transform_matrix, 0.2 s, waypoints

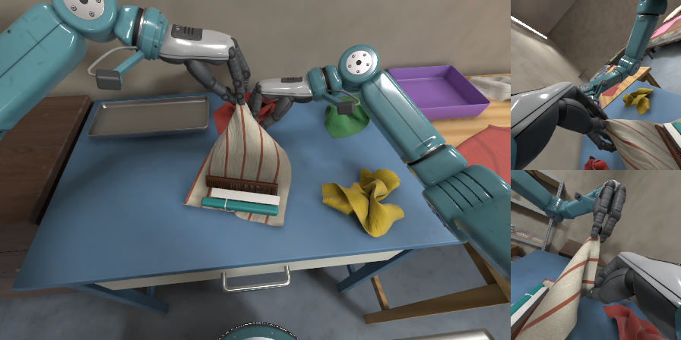R 547 -41 902, -20 52 -83, 38 82 42, 0, tips 14 40 125, 21 50 125, 4 46 125. L 522 -11 1002, 0 -42 -91, 1 91 -42, 0, tips 14 -39 125, 23 -50 125, 5 -46 125. Base. Head -6 54. Camera 179 -7 1261, 58 -6 -81, -10 -99 0
right matrix: -0.901 0.383 -0.204 0.547 0.230 0.821 0.523 -0.041 0.368 0.424 -0.828 0.902; gripper: 0.000; thumb: 0.014 0.040 0.125; index: 0.021 0.050 0.125; middle: 0.004 0.046 0.125
left matrix: -1.000 0.006 -0.005 0.522 0.007 0.907 -0.421 -0.011 0.002 -0.421 -0.907 1.002; gripper: 0.000; thumb: 0.014 -0.039 0.125; index: 0.023 -0.050 0.125; middle: 0.005 -0.046 0.125
base: 0.000 0.000 0.000
head: -0.100 0.948

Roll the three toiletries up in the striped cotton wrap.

right matrix: -0.896 0.416 -0.158 0.552 0.296 0.823 0.485 -0.054 0.332 0.388 -0.860 0.905; thumb: 0.016 0.053 0.121; index: 0.020 0.042 0.123; middle: 0.004 0.043 0.124
left thumb: 0.016 -0.052 0.120; index: 0.021 -0.042 0.122; middle: 0.004 -0.044 0.124
